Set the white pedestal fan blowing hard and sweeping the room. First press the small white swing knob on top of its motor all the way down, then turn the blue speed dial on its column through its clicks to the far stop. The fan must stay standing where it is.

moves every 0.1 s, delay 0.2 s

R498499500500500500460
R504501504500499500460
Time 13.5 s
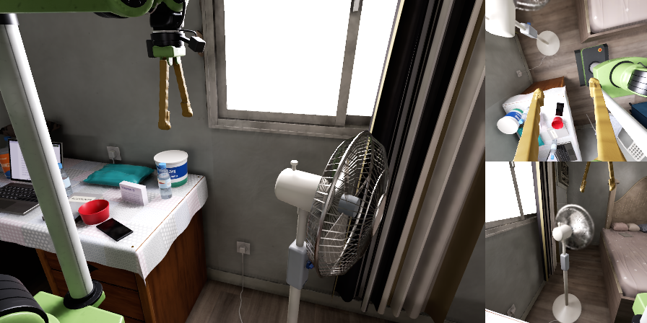C524 R460544405500600500475500403096e374485292

R513505509500498500460
R523509515500497500500
R531512519499495499460
R536513522499494499460
R538514523500494499460
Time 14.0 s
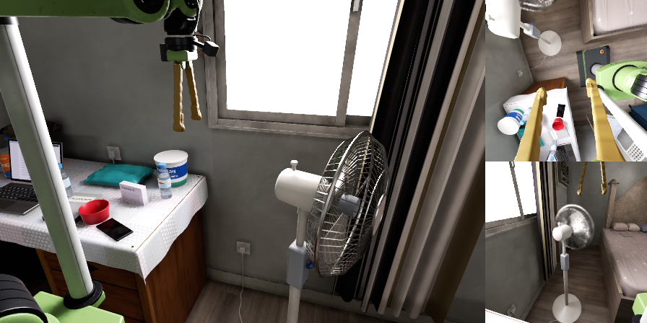C524 R468547409500600500478500402080e377483297

R540514523500494499460
R540515523500494500460
R540515524500494500460
R540515523501493499460
R539515523501493499500
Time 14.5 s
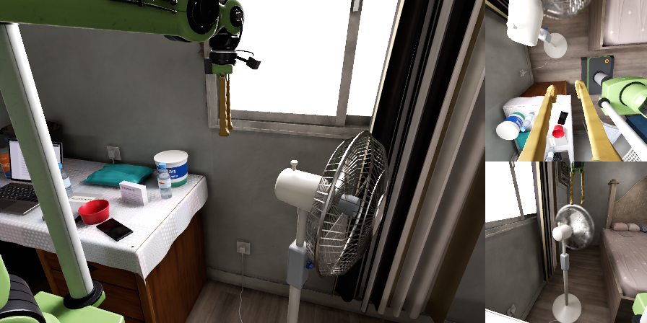C524 R490555422499600499490499401035e391480317

R540515523500494499500
R540515523500494499500
R540516523500493499500
R540515523501493499500
R539515523501493499500
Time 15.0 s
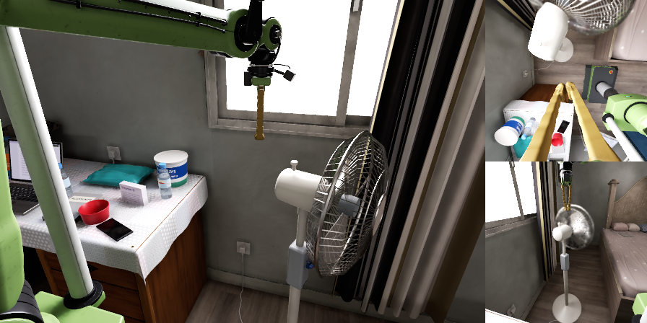C524 R513564435500600499503499400000e408482335

R537515520500494499500
R535514519500495499500
R528511517501495500500
R521508513501496500500
R513505508500498499500
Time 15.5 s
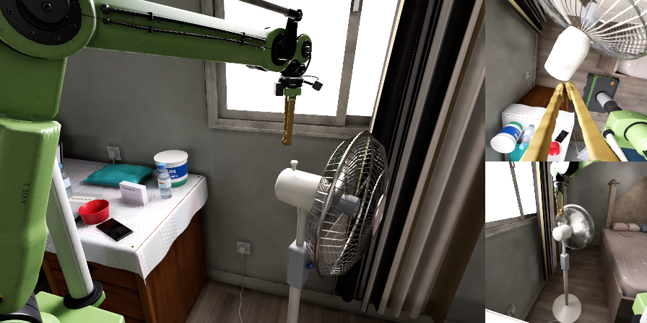C524 R534573447500600500514500401000e426489351

R504501503500499499500
R499499501
hold
hold
hold
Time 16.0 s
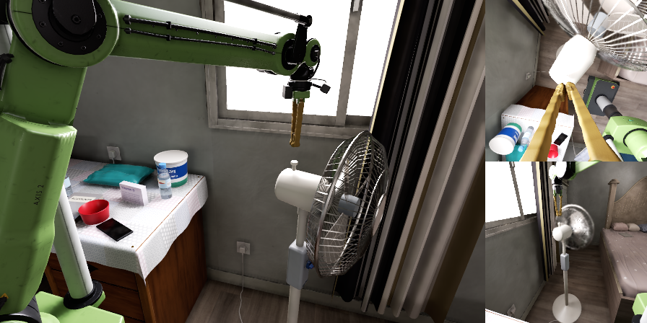C524 R538575449500600500518500402000e432492356

hold
R497498501
hold
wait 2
R499506500
R499512501
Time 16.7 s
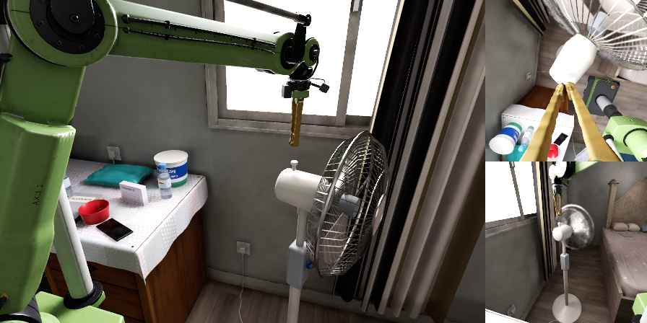C524 R538574450500600500518500402000e431492355

R500517501
R499519501
R499519500
R499517500
R499516500
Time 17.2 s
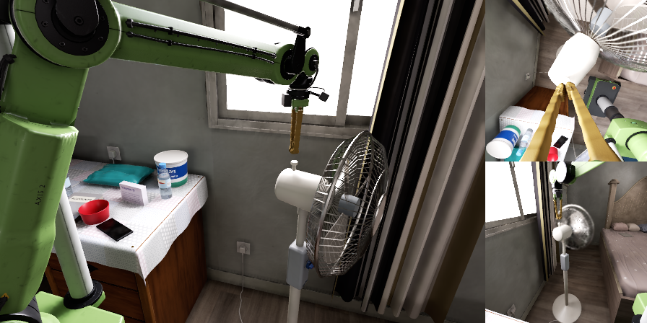C524 R538582450500600500517500402000e432492356

R499515501
R499514501
R499512501
R498507501
R498504501
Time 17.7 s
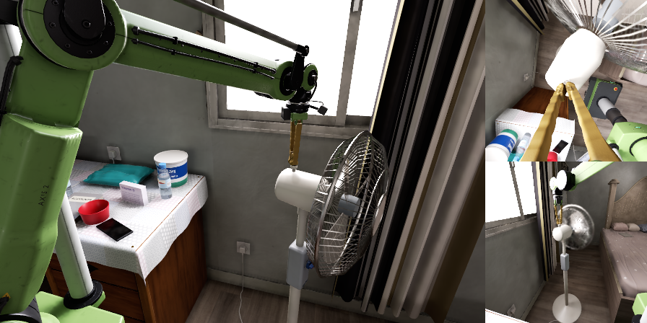C524 R538591450500600500517500402000e434493358

R499492501
R499480501
R498481500
hold
hold
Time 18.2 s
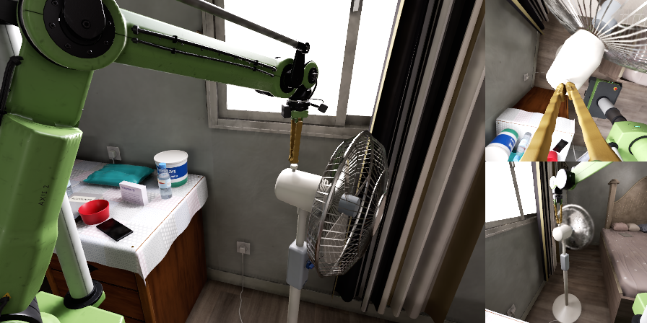C524 R538587450500600500518500402000e433493357

hold
R495498497504500500540
R492498493508501500540
R488497487513502500540
R485498486515502500540
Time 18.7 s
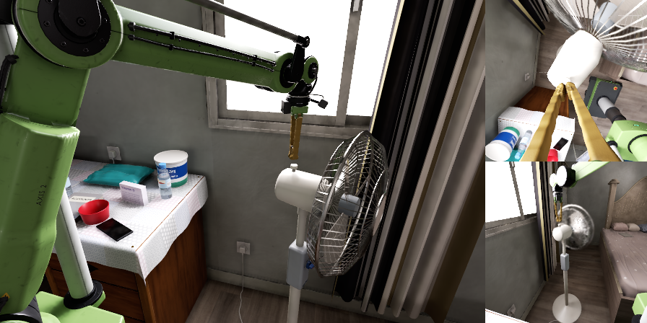C524 R538585449500600502517502402000e432492355

R484499483517503500534
R484502483518503499500
R486506483518504499500
R486509482517504499500
R487513482517505498500
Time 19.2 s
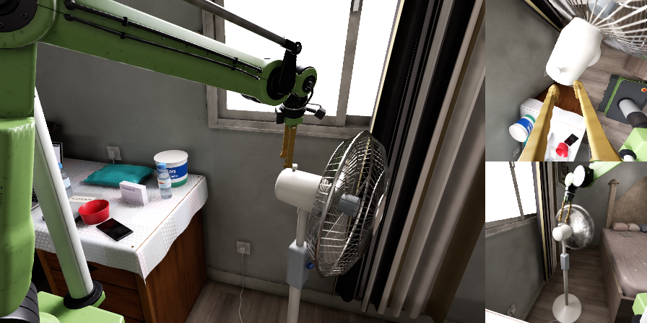C524 R531586441500595531513530406036e419485339

R488516482517506498500
R488518482517506498500
R490520482516506497500
R491521482516506497500
R492522482516507497500
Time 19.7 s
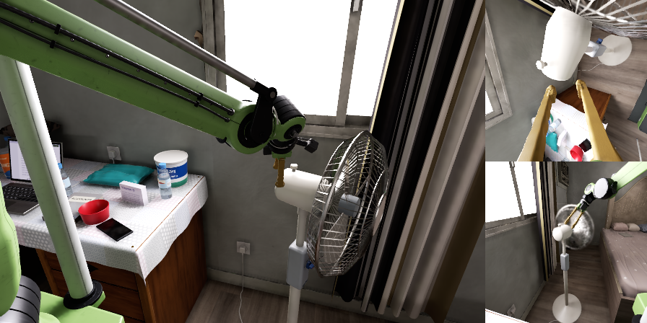C524 R525594431507580560506560420044e407481328

R495524482515507497500
R496525483515507497500
R500526484515506498500
R502525486513505498500
R503521489511504499500
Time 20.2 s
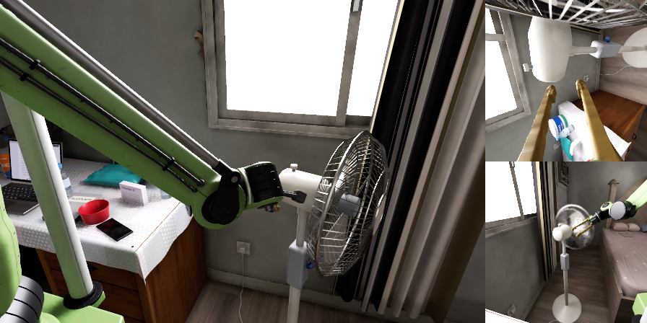C524 R522607420520556580500582442044e410482327

R501515492508503499500
R500508495
R499502499500500500500
hold
hold
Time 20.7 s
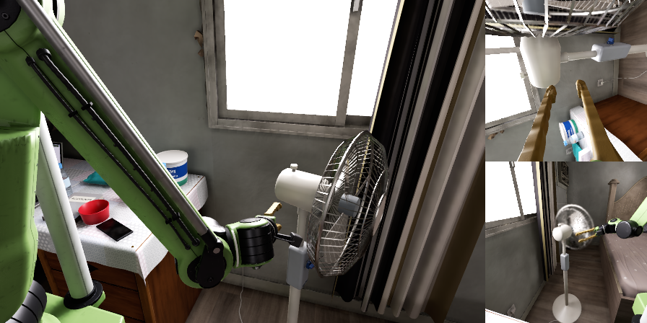C524 R523617414527539588499591459044e428486332

hold
R499499501500500500500
R499500501
R499504501e515510502
R499509501e514516501
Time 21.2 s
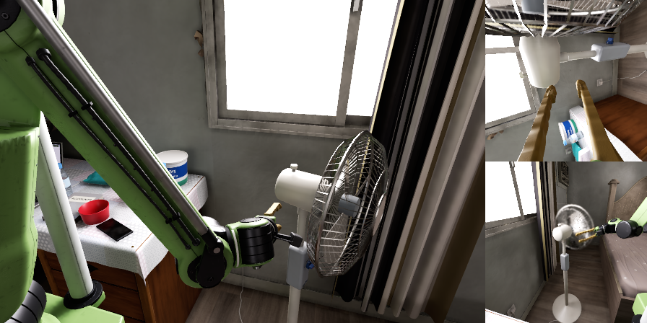C524 R523617414527540588499591459044e428486332

R499514501e514521501
R499519500e516524502
R499523500e521526503
R499523501e519526503
R499520501e516525502
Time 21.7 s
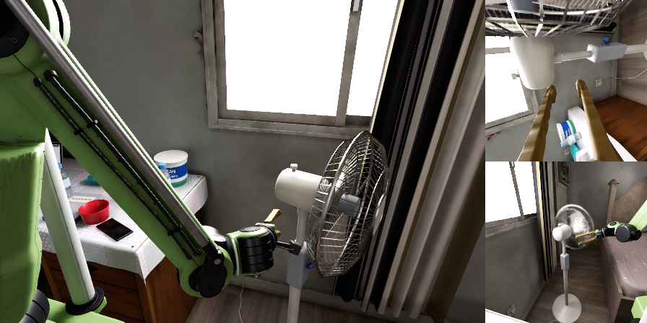C524 R523624414527540588499591459044e429493332

R499518500e514524501
R499518500e514524501
R499518501e513524501
R499518501e513524501
R499518500e514525501
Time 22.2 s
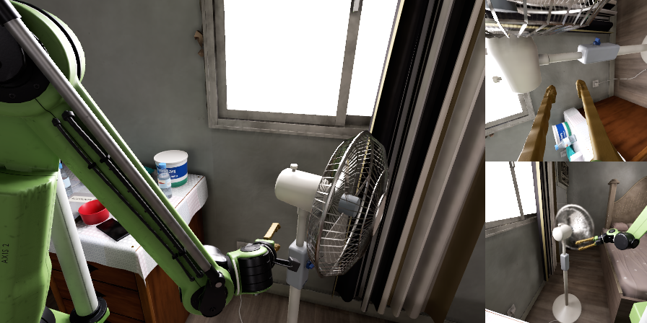C524 R523636414527540588499591459044e431504333

R499520500e513526501
R499520501e515526502
R499520501e514526502
R499520501e514526501
R499519500e513525501
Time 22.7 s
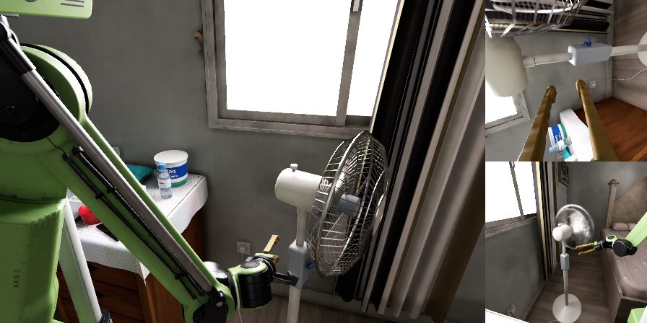C524 R523647414527540588499591459044e431515333

R499520500e514525502
R499518500e513524501
R500519501e513525501
R499518501e512525501
R499519501e512525501
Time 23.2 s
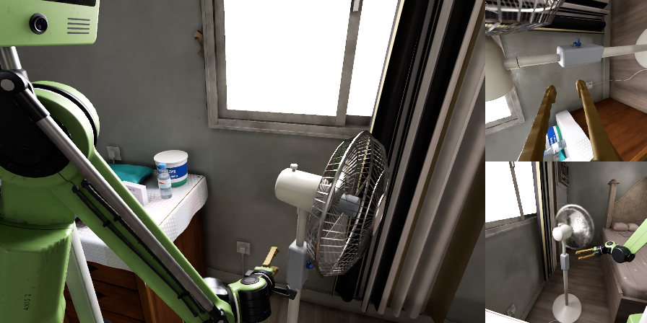C524 R523658414527540588499591459044e431526333

R499516500e509523500
R500511500e507520500
R499505500e508514500
Re512507501
R499500501
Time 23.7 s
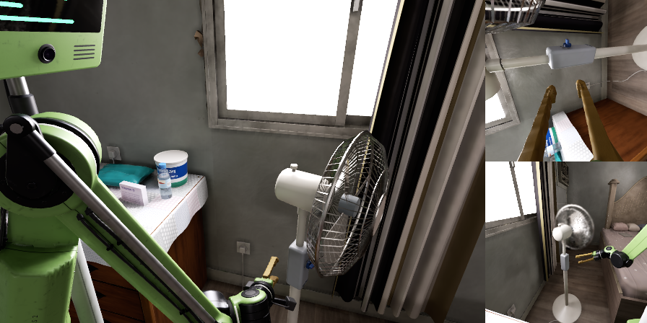C524 R523668414527540588499591459044e429537332

hold
hold
hold
R508505503502500500500
R518511505504499500500
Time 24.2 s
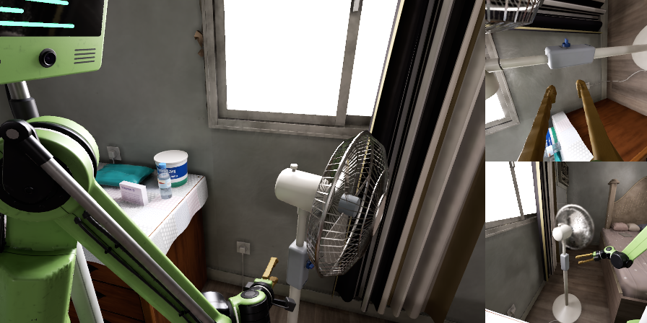C524 R523668415527540588499591459044e429537332

R528518507505498500500
R531520508506498500500
R535523510507498500500
R534523510508497500500
R534525511509497500500
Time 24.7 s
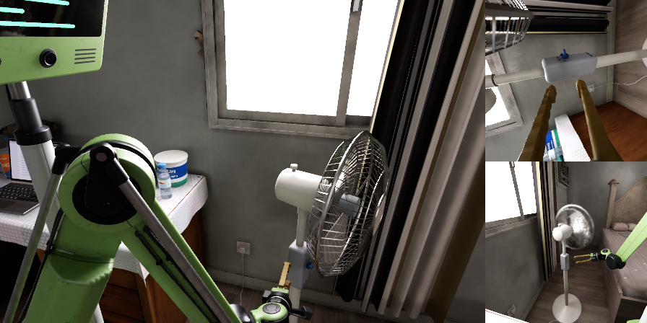C524 R536677418525532592499595467044e448545337

R532525511509497500500
R528525513510496500500
R524523514512495500500
R518521515512494500500
R511516512510495501500
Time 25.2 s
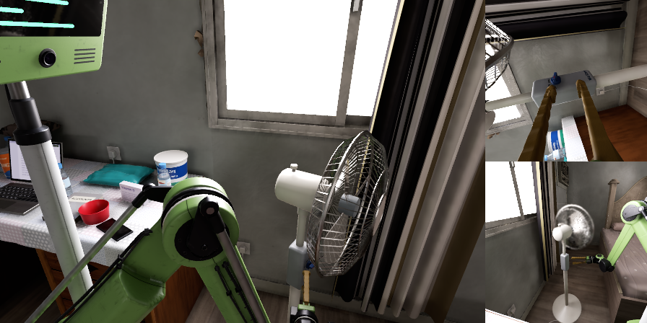C524 R553691425518514597500599486044e477567344

R506510509508496501500
R502504504
hold
hold
hold
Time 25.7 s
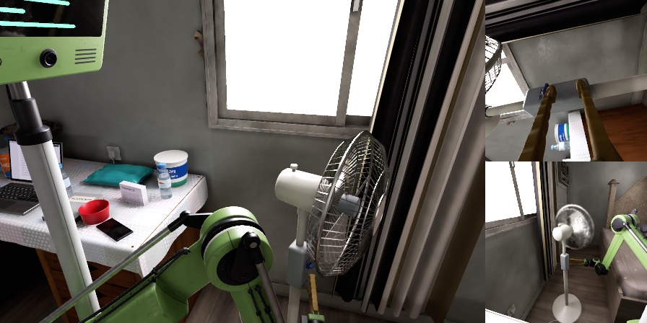C524 R558697430511500599500600500044e492585348

hold
hold
R500499501
R501499501
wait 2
R501498505
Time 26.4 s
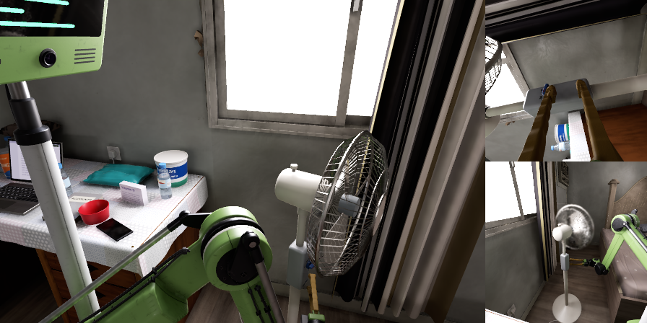C524 R559697430511500599500600500044e492585348

R503496509
R503494509
R502493505
R499493501
R497493498
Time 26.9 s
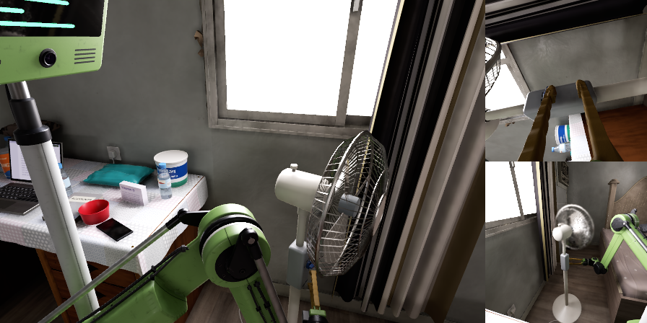C524 R560696433511500599500600500044e491584349

R497492498
R497490499
R498489500
R500490502
R501491504
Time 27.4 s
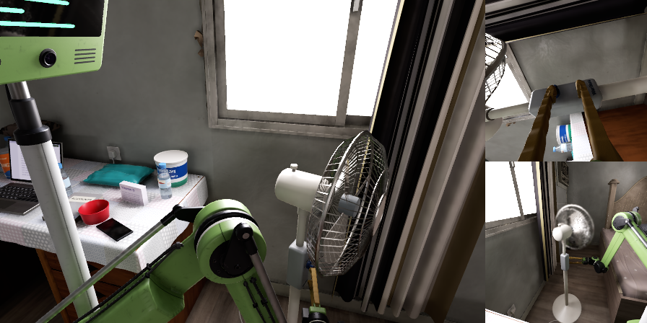C524 R559692432511501599499600499042e489581349

R503492506
R503493508
R503495509
R503498509
R504500510
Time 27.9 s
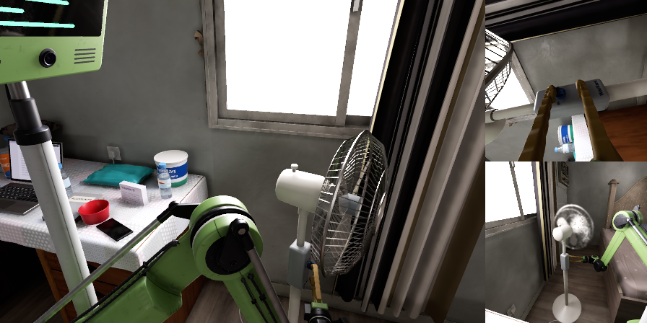C524 R561689434511500599500600500044e487579349

R503502510
R502503507
hold
hold
hold
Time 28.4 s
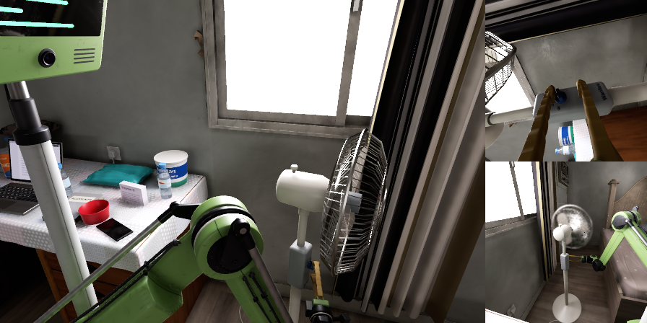C524 R562689436511499599500600501046e488580350

hold
hold
hold
hold
hold
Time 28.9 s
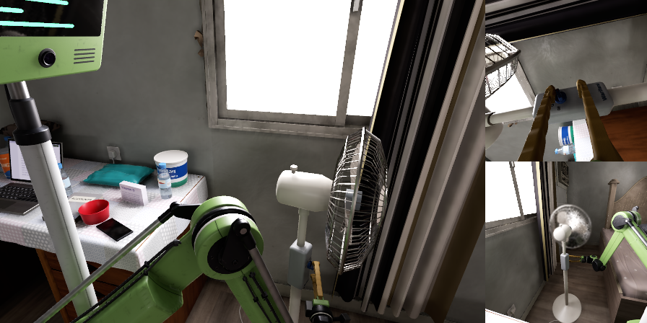C524 R562689436511499599500600501046e488580350

hold
hold
hold
hold
hold
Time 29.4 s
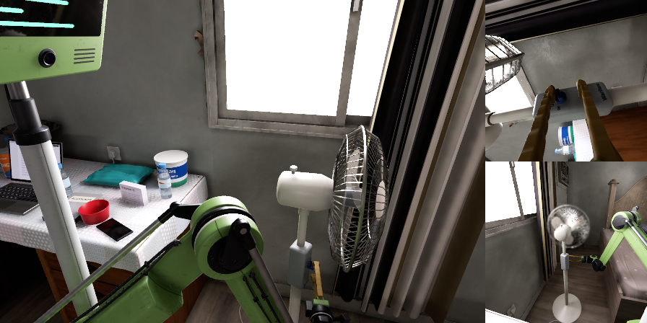C524 R562689436511499599500600501045e488580350

hold
hold
hold
hold
hold
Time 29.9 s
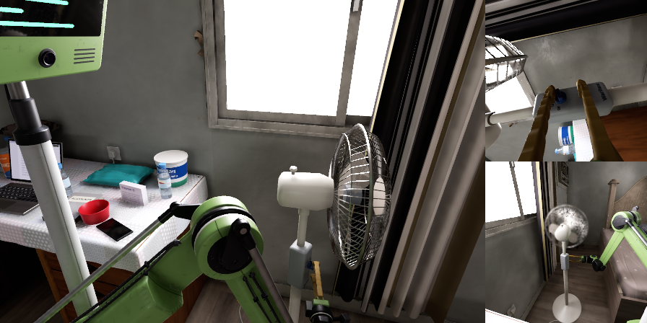C524 R562689436511499599500600501045e488580350

hold
hold
hold
hold
hold
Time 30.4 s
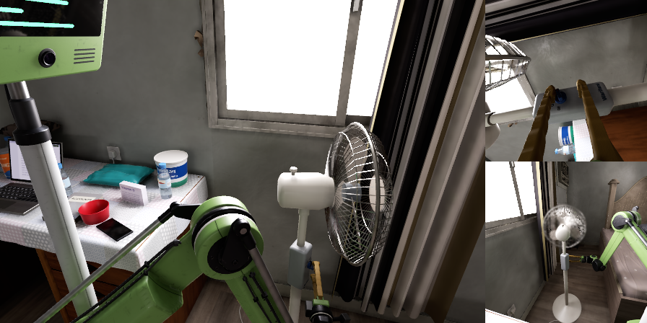C524 R562689436511499599500600501045e488580350

hold
hold
hold
hold
hold
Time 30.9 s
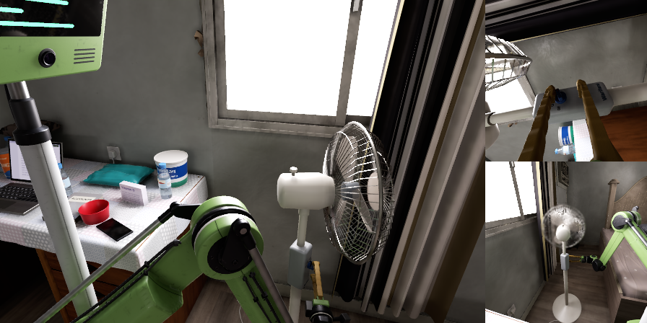C524 R562689436511499599500600501045e488580350

hold
hold
hold
hold
hold
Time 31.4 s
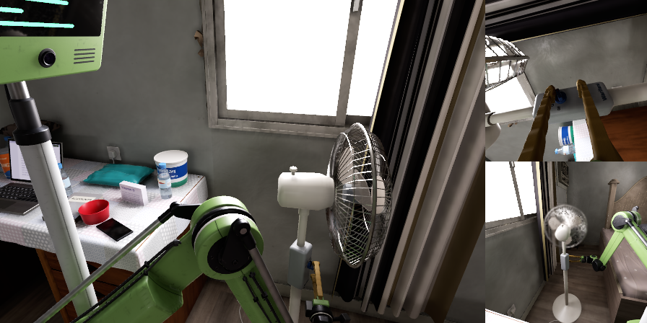C524 R562689436511499599500600501045e488580350

hold
hold
hold
hold
hold
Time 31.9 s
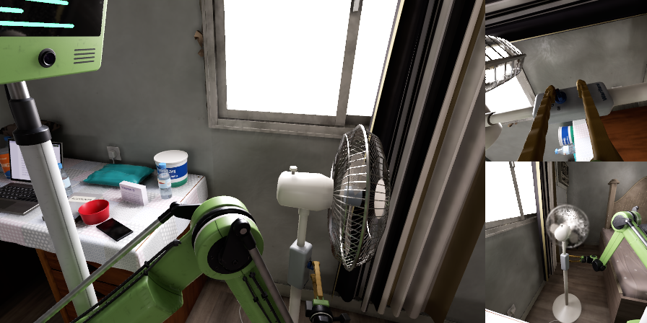C524 R562689436511499599500600501045e488580350

hold
hold
R499499495499500500512
R498497487
R497499474
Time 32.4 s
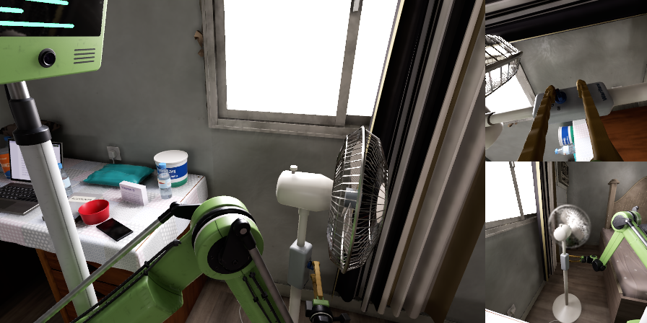C524 R562689436511499599500600501045e488580350

R496504466
R496509459
R496513458
R497515459
R497515463
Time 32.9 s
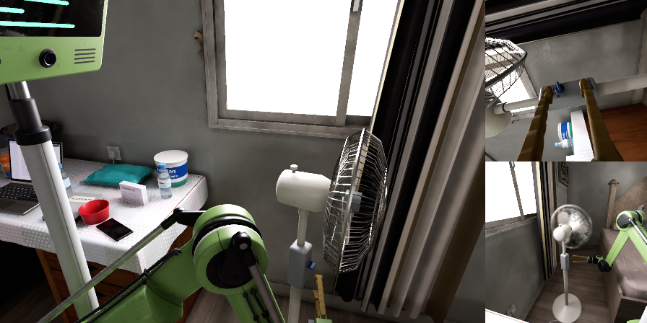C524 R561692419511500599500600500058e489580342

R498512471
R499509478
R499505488
hold
R499499500
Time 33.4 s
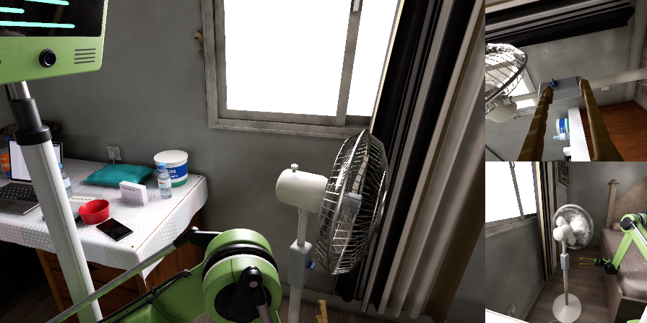C524 R561699402511500599500600500058e495585331

hold
hold
hold
hold
hold
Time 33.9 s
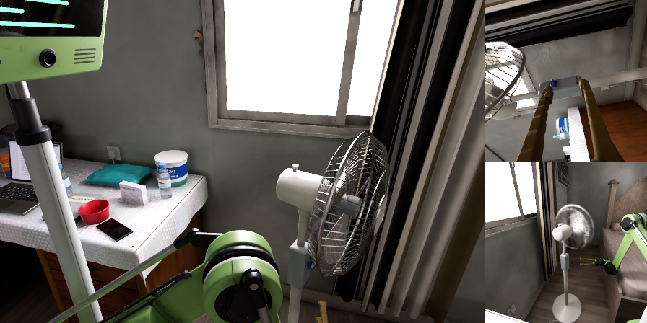C524 R561699402511500599500600500058e495585331

hold
hold
hold
hold
hold
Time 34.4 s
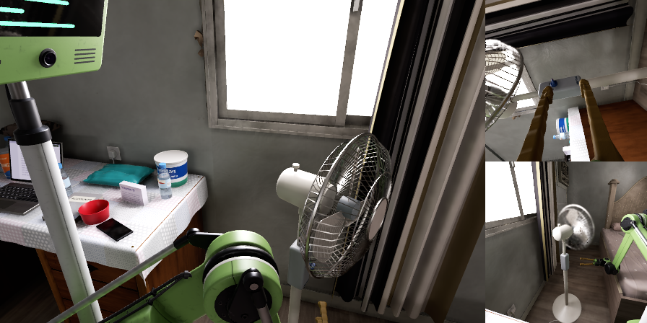C524 R561699402511500599500600500058e495585331

hold
hold
hold
hold
hold
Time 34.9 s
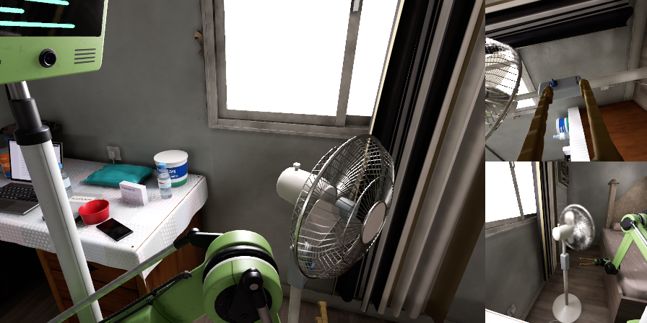C524 R561699402511500599500600500058e495585331

hold
hold
hold
hold
hold
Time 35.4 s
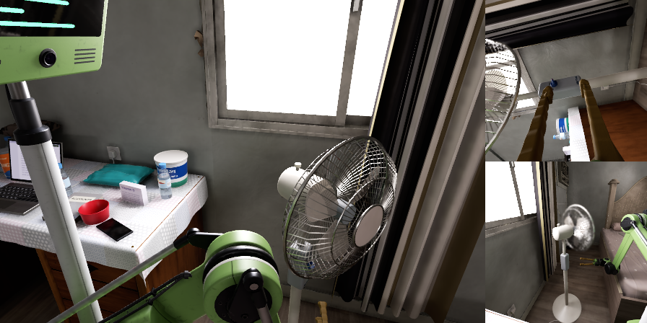C524 R561699402511500599500600500058e495585331

hold
hold
hold
hold
hold
